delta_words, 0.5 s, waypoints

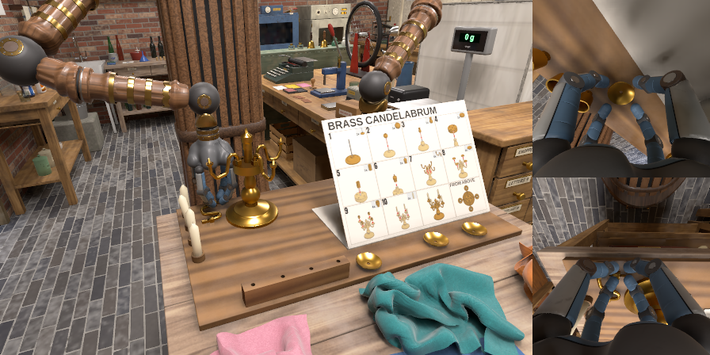R -164 477 853, 1 100 -3, 90 -2 -43, 20, tips 0 -19 179, 19 0 179, 0 21 179, -23 2 180. L 282 477 925, 0 100 0, 44 0 -90, 64, tips 0 41 179, 42 0 179, 0 -42 179, -41 0 179. Base. Camera 515, -2 44 90, 100 4 0

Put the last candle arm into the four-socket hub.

R left 1 down 4 away 7 tipaway 2 tipleft 1 close 2t500500500i500500500m500497499r510496496 L right 0 open 1t500500500i501500499m500500500r500500500 B500500500
